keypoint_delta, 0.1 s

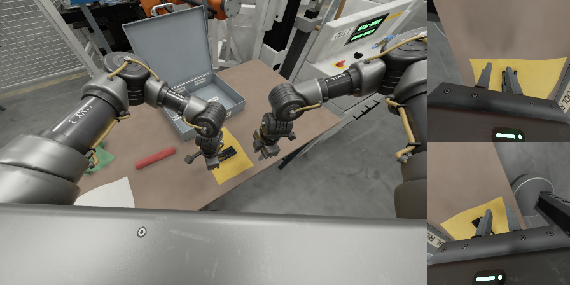R 197 566 293, 0 100 0, 29 0 -96, 30. L -15 601 261, 0 100 0, -26 0 96, 30. Base. Head 2 58. Camera 1493, 0 85 53, 100 0 0

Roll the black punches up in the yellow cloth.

R484527500493500497507500503 L524508479493500498507500503 B500500500 E501500
